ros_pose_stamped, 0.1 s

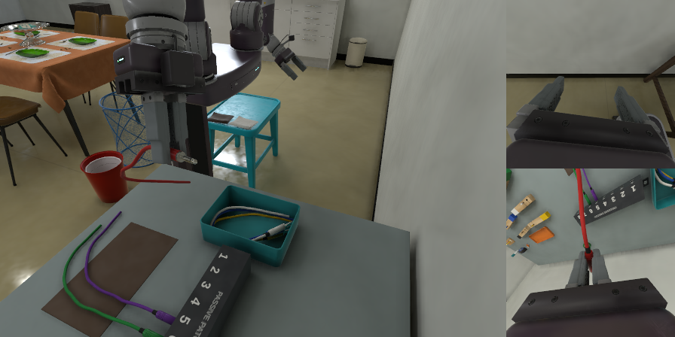R 333 -668 355, 23 -41 -88, 36 88 -31, 12. L 207 463 100, 79 -4 -61, -14 -98 -11, 94. Base. Camera 552 -912 559, -31 74 -59, 92 39 0
right_pose: {position: {x: 0.3329, y: -0.6679, z: 0.3547}, orientation: {x: 0.157, y: 0.957, z: -0.189, w: 0.152}}
right_gripper: {position: 0.0124}
left_pose: {position: {x: 0.2073, y: 0.4631, z: 0.1005}, orientation: {x: -0.894, y: 0.087, z: -0.439, w: 0.018}}
left_gripper: {position: 0.0940}
base: {forward: 0.0000, left: 0.0000, turn_left: 0.000}

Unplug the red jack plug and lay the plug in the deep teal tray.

right_pose: {position: {x: 0.3733, y: -0.6706, z: 0.3760}, orientation: {x: 0.217, y: 0.938, z: -0.200, w: 0.183}}
right_gripper: {position: 0.0004}
left_pose: {position: {x: 0.2077, y: 0.4629, z: 0.1005}, orientation: {x: -0.894, y: 0.087, z: -0.439, w: 0.018}}
base: {forward: -0.0001, left: 0.0000, turn_left: 0.000}
